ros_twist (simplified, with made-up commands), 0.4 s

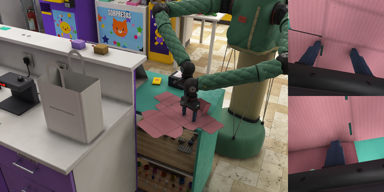R 790 -24 32, 1 6 -100, -14 -99 -7, 0. L 913 87 15, 0 0 -100, -13 -99 0, 68. Base. Camera 2069 836 996, -61 -59 -53, -69 72 0

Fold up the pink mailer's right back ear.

right_twist: {linear: {x: 0.137, y: -0.092, z: 0.003}, angular: {x: -0.03, y: -0.01, z: 0.01}}
right_gripper: {position: 0.040}
left_twist: {linear: {x: 0.000, y: -0.006, z: 0.001}, angular: {x: 0.01, y: 0.00, z: 0.00}}
left_gripper: {position: 0.068}
cmd_vel: {linear: {x: 0.000, y: 0.001}, angular: {z: 0.006}}
